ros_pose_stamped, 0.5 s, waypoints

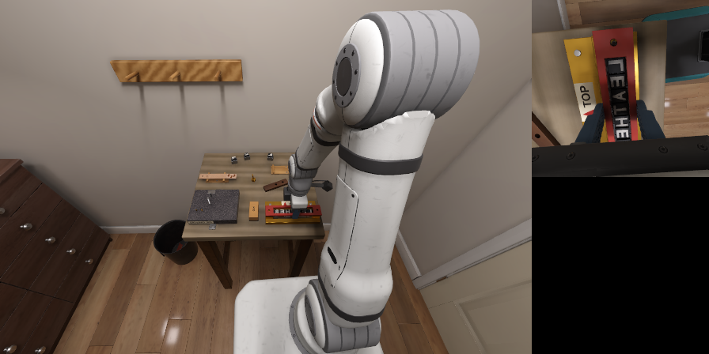R 393 14 52, 0 0 -100, -100 5 0, 41. Camera 2 145 678, 66 -5 -75, -7 -100 0
pose: {position: {x: 0.3929, y: 0.0141, z: 0.0516}, orientation: {x: -0.687, y: 0.726, z: 0.000, w: 0.000}}
gripper: {position: 0.0411}

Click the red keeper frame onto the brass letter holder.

pose: {position: {x: 0.3929, y: 0.0142, z: 0.0401}, orientation: {x: -0.687, y: 0.726, z: 0.000, w: 0.000}}
gripper: {position: 0.0317}
